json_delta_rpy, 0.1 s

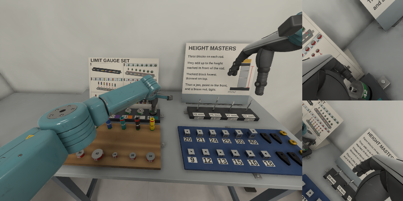R 480 -291 303, 0 0 -100, 100 0 0, 96, tips 15 -12 123, 21 106 124, 4 106 125. L 681 -40 40, 0 0 -100, -100 10 0, 24, tips 15 -19 124, 15 -70 125, 7 -45 63. Base. Camera 174 -4 463, 81 -4 -59, -5 -100 0

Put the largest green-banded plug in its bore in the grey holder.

{"left": {"position": {"x": 0.4, "y": 0.2, "z": -2.8}, "grip": 0.09}}
